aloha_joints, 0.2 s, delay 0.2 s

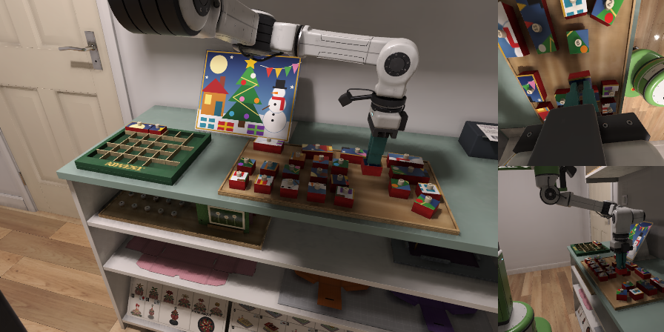R joints -1 74 95 98 -73 -87 -12, 612 -352 100, 0 0 -100, -100 -7 0, 12. Torso joints 454. Base. Camera -86 -238 467, 82 23 -52, 27 -96 0
[-0.019, 1.294, 1.662, 1.713, -1.282, -1.523, -0.217, 0.12, 0.454, 0.000, 0.000, 0.000]

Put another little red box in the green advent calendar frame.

[-0.244, 1.300, 1.682, 1.889, -1.277, -1.554, -0.387, 0.00, 0.454, 0.000, 0.000, 0.000]
